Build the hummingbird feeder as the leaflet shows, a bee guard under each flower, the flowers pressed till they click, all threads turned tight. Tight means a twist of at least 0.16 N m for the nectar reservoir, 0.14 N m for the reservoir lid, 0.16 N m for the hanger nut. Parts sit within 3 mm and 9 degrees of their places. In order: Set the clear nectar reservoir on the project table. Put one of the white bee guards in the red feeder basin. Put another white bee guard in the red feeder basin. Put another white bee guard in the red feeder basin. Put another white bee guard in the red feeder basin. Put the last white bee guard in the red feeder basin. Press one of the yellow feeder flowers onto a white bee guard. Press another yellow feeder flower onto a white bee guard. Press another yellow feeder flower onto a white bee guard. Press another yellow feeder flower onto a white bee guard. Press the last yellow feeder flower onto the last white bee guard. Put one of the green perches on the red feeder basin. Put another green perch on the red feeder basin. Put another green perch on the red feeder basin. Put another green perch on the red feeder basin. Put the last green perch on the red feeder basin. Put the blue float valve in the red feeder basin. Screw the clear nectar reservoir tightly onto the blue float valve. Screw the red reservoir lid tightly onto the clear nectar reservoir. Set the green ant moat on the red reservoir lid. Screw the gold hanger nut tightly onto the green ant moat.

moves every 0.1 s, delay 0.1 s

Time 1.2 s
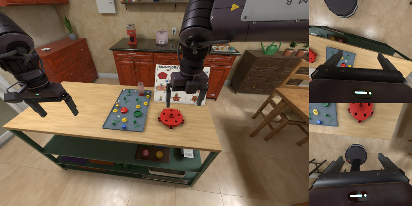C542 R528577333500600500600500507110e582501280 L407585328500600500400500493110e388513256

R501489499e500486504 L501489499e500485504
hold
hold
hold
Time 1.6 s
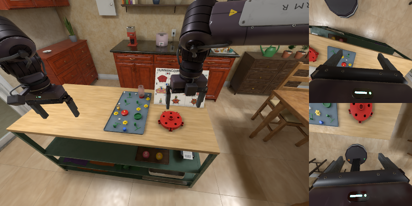C542 R527579333500600500600500507110e582500281 L407587328500600500400500493110e387513256

hold
hold
B501502498
B504508489
B510518474
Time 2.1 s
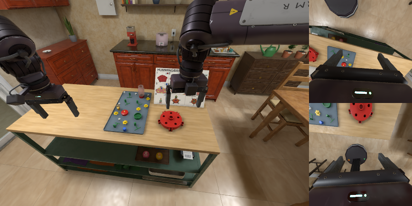C542 R527579333500600500600500507110e582500281 L407587328500600500400500493110e387513256

R499500500 B516528460
B521536448
B525542439
B528546433
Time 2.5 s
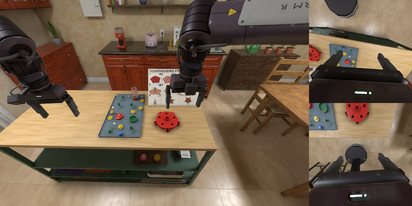C541 R527579334500600500600500507110e581501282 L406587329500600500400500493110e387513258

B529548431
B529547432
B527544436
B523538443
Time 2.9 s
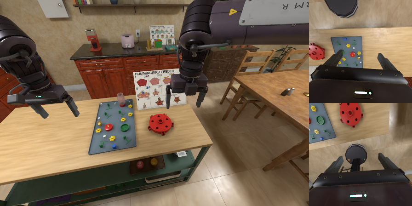C542 R528579333500600500600500507110e583500281 L407587328500600500400500493110e388512257

B518531454
B513523466
B507513480
hold
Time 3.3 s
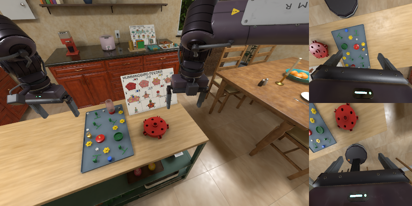C542 R528579333500600500600500507110e584500279 L408587328500600499400500493110e389512255

B500500500
B501501499
B501503496
B502504495
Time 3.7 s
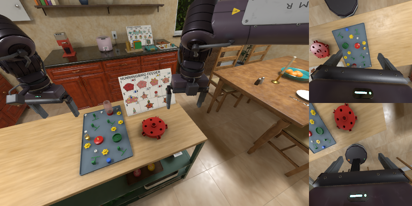C541 R528579333500600500600500507110e582500281 L407587328500600500400500493110e387512257

B503505494
B503506493
B503506492
B503506491
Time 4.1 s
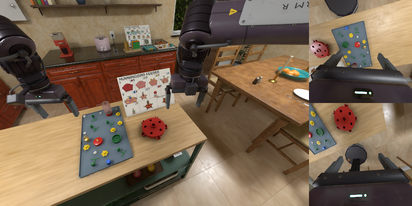C542 R528579333500600500600500507110e582500280 L407587328500600500400500493110e388512256

B504507490
B504508489
B504508489
B504508488
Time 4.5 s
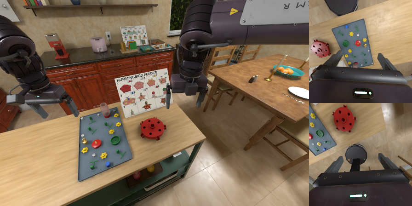C542 R528579333500600500600500507110e582500281 L407587328500600500400500493110e387513257

B505509488
B505509487
B505509487
B505509487
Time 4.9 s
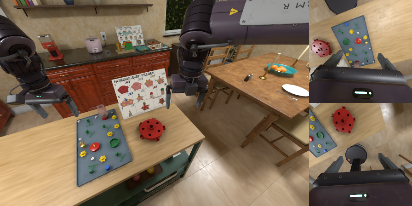C542 R528579333500600500600500507110e582500280 L407587328500600500400500493110e388513256

B505509487
B505509487
B505509488
B505509488
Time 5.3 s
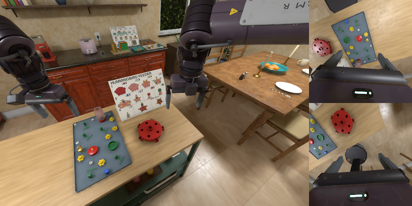C542 R528579333500600500600500507110e582500280 L407587328500600500400500493110e388512256

B504508488
B504508489
B504507490
B504506491
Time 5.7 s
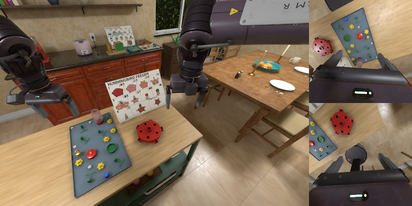C542 R528579333500600500600500507110e582500280 L407587328500600500400500493110e388512256

B503506492
B502505493
B502504493
B502504495
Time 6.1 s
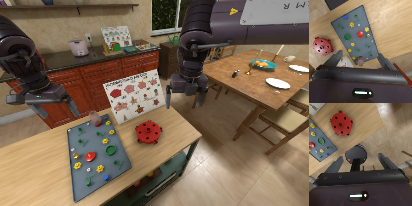C542 R528579333500600500600500507110e582500280 L407587328500600500400500493110e388512256

B502503496
B501502497
hold
hold
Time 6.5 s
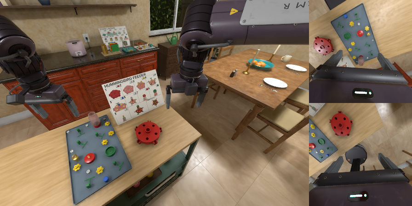C542 R528579333500600500600500507110e582500280 L407587328500600500400500493110e388512256

hold
B501501499
B501502497
B501502496
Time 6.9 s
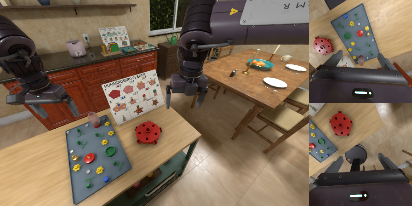C542 R528579333500600500600500507110e582500280 L407587328500600500400500493110e387513256

B501503496
B502503496
B502504495
B502504495
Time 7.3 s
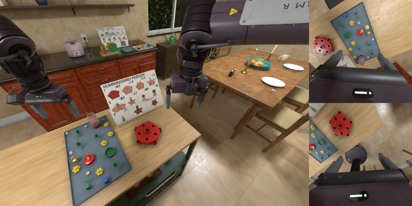C542 R528579333500600500600500507110e582500280 L407587328500600500400500493110e387512256

B502504494
B502504494
B502504494
B503504494
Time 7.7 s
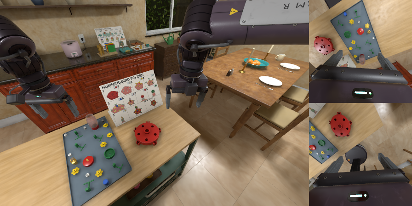C542 R528579333500600500600500507110e582500280 L407587328500600500400500493110e388512256

B503505494
B502505494
B502504493
B502504494
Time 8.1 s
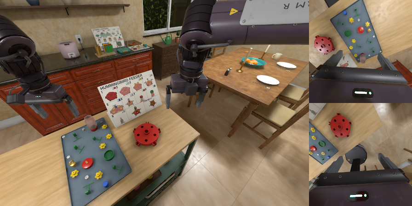C542 R528579333500600500600500507110e582500280 L407587328500600500400500493110e387512256

B502504495
B502504495
B502503495
B502503496
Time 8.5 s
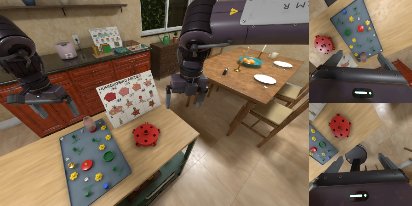C542 R528579333500600500600500507110e582500280 L407587328500600500400500493110e387513256

B501502497
B501502497
hold
B501501499
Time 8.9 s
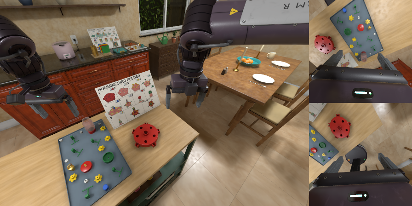C542 R528579333500600500600500507110e582500280 L407587328500600500400500493110e388512256

hold
hold
hold
hold
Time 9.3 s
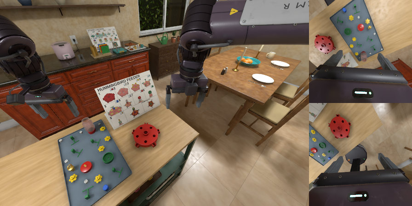C542 R528579333500600500600500507110e582500280 L407587328500600500400500493110e388512256

R508502502501502500500 L499505506502500500474
R517506507503504500500 L495514516503500501500
R530511515505507501500 L489526531506500501500
R543515522508510501500 L485535545509500501500
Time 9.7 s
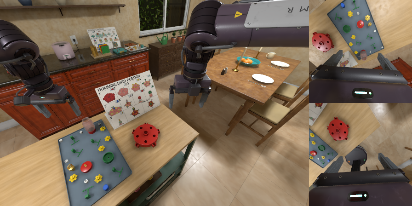C541 R533581336500600503600500502110e585502281 L405592334500600503400500493110e388514259

R554518527510512499500e528513493 L482540555511500501500e500530529
R560518529511513499500e526514492 L481541559512500501500e498542532
R561517530511514499500e528522495 L481543549511500501500e499544528
R558517528510514498500e525525499 L485543535509500501500e501538521
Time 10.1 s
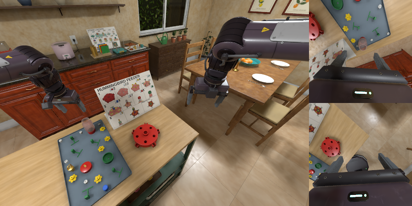C542 R556589348502598517599501483110e597508276 L396610357499598518400500493084e387526270

R548517522509511497500e518522501 L492541520e501531515
R536517516507508497500e513521504 L497538508503500500500
R520516508504505499500e508518506 L499528501
R508515503e504514506 L500517499
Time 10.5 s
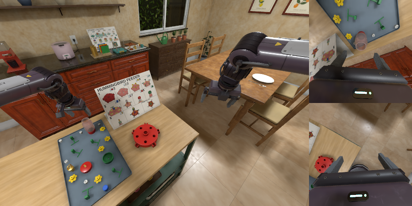C542 R575597357509596527595500468110e607518275 L393628365498597524400500493084e387540276

R502511500e501511507 L500507499
R501507499e500508506 L500502499
R500502499e498504505
hold
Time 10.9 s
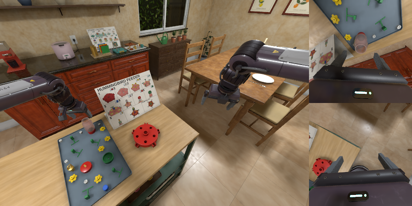C542 R576602358509596528595500468110e610523277 L393631366498597525400500493084e387542277

hold
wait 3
R500499498 L500499498
R500499497 L501498497
hold
